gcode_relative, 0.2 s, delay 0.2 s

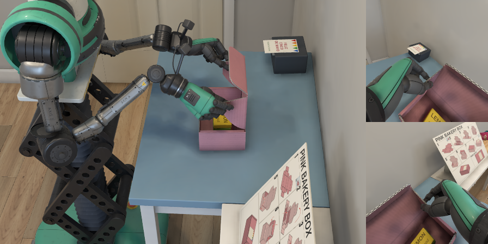R 468 -110 1017, 68 41 -61, 52 -86 1, 0, tips 17 39 125, 18 57 126, 7 45 63, -10 42 57, -22 41 51. L 464 78 1014, 69 -37 -62, -47 -88 0, 0, tips 17 -41 124, 16 -56 126, 7 -45 63, -10 -43 56, -22 -42 51. Base. Camera 493 -1341 2080, -9 73 -67, 100 8 -5

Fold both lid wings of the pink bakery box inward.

T1 G91 G1 X2.4 Y-2.3 Z0.0 A-0.5 B0.1 C1.8 S1.4
T1 M100 (thumb) -0.2 -3.8 -0.6
T1 M100 (index) 0.1 3.7 -0.5
T2 G91 G1 X2.0 Y0.3 Z-0.4 A0.1 B-0.1 C-0.6 S0.0
T2 M100 (thumb) 0.1 2.2 0.0
T2 M100 (index) -0.3 -3.5 0.5
